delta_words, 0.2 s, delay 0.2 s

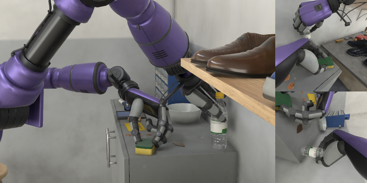R 299 414 1564, 70 71 12, -17 0 99, 54, tips 26 43 217, 36 124 220, 7 123 219, -22 118 213, -48 122 191. L 36 509 1554, -8 76 -64, -98 6 19, 41, tips 27 -45 218, 42 -110 220, 12 -114 220, -17 -71 110, -37 -69 99. Camera 1350, 0 20 98, 100 1 0

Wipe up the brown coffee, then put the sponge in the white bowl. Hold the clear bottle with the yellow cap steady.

R right 0 tipaway 0 close 15t501516497i499488498m500495499r500501500l500500500 L right 13 up 35 away 9 ccw 9 close 15t500496500i500501500m500504499r500500503l500500503
